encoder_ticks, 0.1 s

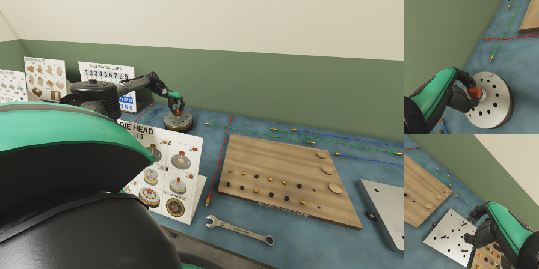R joints 70 47 -40 75 73 -81 -12, 602 -300 307, 1 0 -100, 87 50 1, 31, tips 15 23 124, 24 70 125, 6 70 125, -10 40 66, -21 39 60. L joints 69 70 -80 39 124 -52 -55, 490 656 105, 0 1 -100, -99 15 1, 26, tips 16 -27 124, 24 -67 126, 6 -67 125, -10 -42 56, -22 -42 51. Torso joints 371. Base. Head 43 40. Camera 72 60 556, 54 52 -66, 69 -73 -2
2850,2584,1588,2907,2884,1127,1906,31,15,23,124,24,70,125,6,70,125,-10,40,66,-21,39,60,2831,2847,1141,2488,3454,1459,1427,26,16,-27,124,24,-67,126,6,-67,125,-10,-42,56,-22,-42,51,371,0,0,2048,2542,2508

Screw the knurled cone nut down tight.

2849,2584,1589,2906,2885,1127,1905,31,15,23,124,24,69,125,6,70,125,-10,40,66,-21,39,60,2835,2850,1138,2498,3448,1460,1436,12,16,-26,124,24,-66,126,6,-66,125,-10,-42,56,-21,-42,51,371,0,0,2048,2541,2508
